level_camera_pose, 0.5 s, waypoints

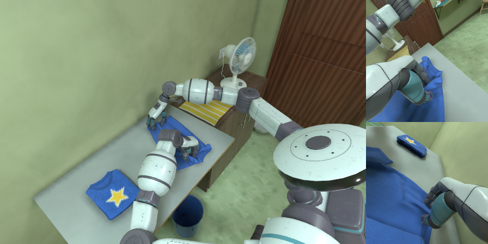R -161 949 973, -1 100 -1, -79 -1 -61, 34, tips 21 29 153, 29 85 154, 6 81 154. L 33 948 735, 0 100 0, -69 0 -72, 26, tips 21 -33 154, 30 -79 155, 6 -79 155. Camera 970, 0 69 73, 100 0 0
R460737493499600499421499439034t500500500i500500500m500500500 L508737434500600500431500428026t500500500i500500500m500500500

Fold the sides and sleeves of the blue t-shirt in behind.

R461738495499600499421499439018t500507500i500491500m500490500 L509738435499600500431499428006t500490500i500513500m500510500
